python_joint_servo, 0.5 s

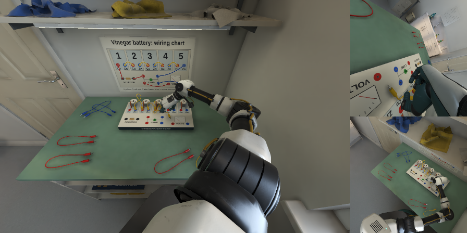R joints 3 69 95 96 -61 -75, 452 -482 945, 32 -15 -93, 41 91 -1, 13, tips 17 27 106, 18 67 107, 6 43 74, -10 40 66, -22 39 59. Torso joints 380. Base. Head -50 45. Camera 51 -69 1483, 44 -54 -72, -77 -64 1
arm.servo_j([0.049, 1.208, 1.657, 1.670, -1.060, -1.307])
arm.gripper.move(0.013)
arm.move_thumb(0.017, 0.027, 0.106)
arm.move_index(0.018, 0.067, 0.107)
arm.move_middle(0.006, 0.043, 0.074)
arm.move_ring(-0.010, 0.040, 0.066)
arm.move_little(-0.022, 0.039, 0.059)
torso.move(0.380)
base.move(0.000, 0.000, 0.000)
head.move(-0.881, 0.785)

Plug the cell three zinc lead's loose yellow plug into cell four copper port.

arm.servo_j([0.446, 0.920, 1.287, 1.460, -1.604, -1.216])
arm.gripper.move(0.014)
arm.move_thumb(0.017, 0.026, 0.106)
arm.move_ring(-0.010, 0.040, 0.065)
arm.move_little(-0.021, 0.039, 0.059)
